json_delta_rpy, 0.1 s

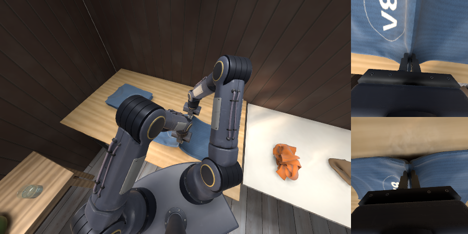R 469 -296 85, 2 2 -100, -67 -75 -3, 9. L 316 -161 85, 2 2 -100, -66 -75 -3, 9. Base. Head -20 55. Camera 41 -27 791, 54 -19 -82, -34 -94 0

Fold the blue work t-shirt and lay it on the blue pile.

{"right": {"position": {"x": 1.4, "y": 1.3, "z": 11.8}, "rotation": {"roll": 0.2, "pitch": -0.2, "yaw": 0.4}}, "left": {"position": {"x": 1.1, "y": 1.0, "z": 12.0}, "grip": 0.07}}
